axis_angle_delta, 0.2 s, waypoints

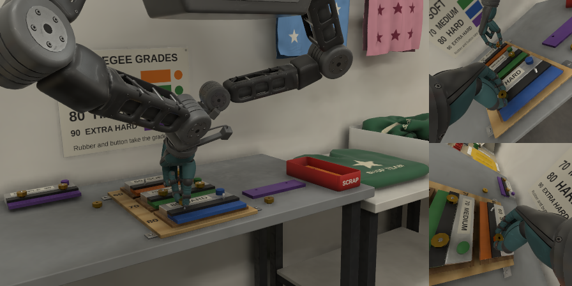R 281 -35 911, 0 0 -100, 56 83 0, 16, tips 15 31 124, 24 62 125, 6 61 126, -10 43 56. L 59 87 909, 0 0 -100, -97 25 0, 17, tips 15 -30 125, 24 -63 126, 6 -62 126, -10 -42 58. Base. Camera -773 578 1236, 80 -56 -21, -58 -82 -3

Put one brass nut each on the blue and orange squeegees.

right position: 0.0 0.0 -0.4; rotation: 0.25 0.11 -0.96 0.7; gripper: 0.2; thumb: 0.0 1.3 -0.4; index: -0.2 -0.6 -0.2; middle: 0.1 -0.6 -0.3; ring: 0.0 0.0 0.0
left position: 0.0 0.0 -0.3; rotation: -0.23 0.30 0.92 0.6; gripper: 0.2; thumb: 0.1 -0.9 -0.2; index: -0.1 0.7 -0.2; middle: 0.0 0.1 0.0; ring: 0.0 0.0 0.0
base: 0.0 0.0 0.0
